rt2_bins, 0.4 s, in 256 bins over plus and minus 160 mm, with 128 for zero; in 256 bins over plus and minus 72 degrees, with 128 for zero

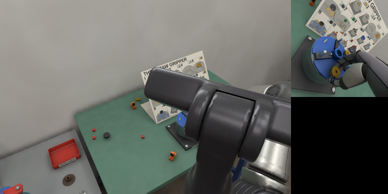R 539 -267 962, 0 -1 -100, 99 -16 0, 22, tips 12 22 105, 21 57 106, 5 56 106, -8 34 54. Base. Camera -77 108 1721, 75 -16 -64, -25 -97 -5

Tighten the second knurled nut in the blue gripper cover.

0 128 129 128 128 128 118 242 129 140 124 127 122 126 128 122 125 128 128 126 128 128 128
